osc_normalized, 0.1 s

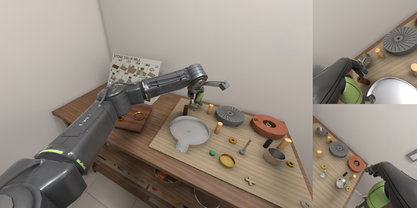R 523 -279 325, 0 0 -100, 99 10 0, 96, tips 15 -12 123, 21 106 124, 4 106 125, -13 107 122, -28 104 102. L 655 106 145, 0 0 -100, -100 -4 0, 52, tips 15 -13 124, 24 -80 125, 6 -80 125, -10 -40 66, -22 -39 59. Base. Head 28 36. Camera 101 40 526, 72 38 -58, 47 -89 0

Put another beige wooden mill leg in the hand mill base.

[-0.001, -0.002, 0.000, 0.000, 0.000, 0.000, -1.00, 0.000, 0.000, 0.000, 0.000, 0.000, 0.000, 0.000, 0.000, 0.000, 0.000, 0.000, 0.000, 0.000, 0.000, 0.000, 0.002, -0.146, -0.004, -0.009, -0.003, -0.032, -0.09, 0.000, 0.000, 0.000, 0.000, 0.000, 0.000, 0.000, 0.000, 0.000, 0.000, 0.000, 0.000, 0.000, 0.000, 0.000, 0.000, 0.000, 0.000, 0.000, 0.000]
